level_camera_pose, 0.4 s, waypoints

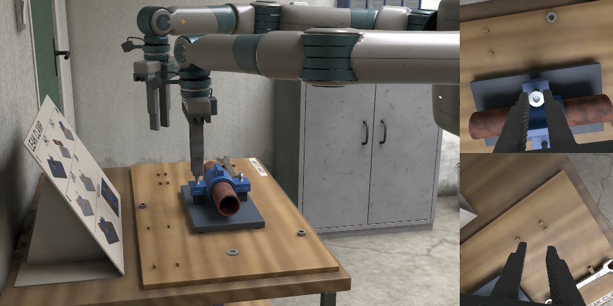R -182 384 1548, 1 100 0, 55 -1 84, 30. L -76 428 1315, 0 100 1, -18 0 98, 21. Base. Camera 1342, 0 29 96, 100 1 0
R454596637501600500555499584030 L481607579500600501482500598021 B500500500

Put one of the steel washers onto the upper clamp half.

L481611579500600500482500598000
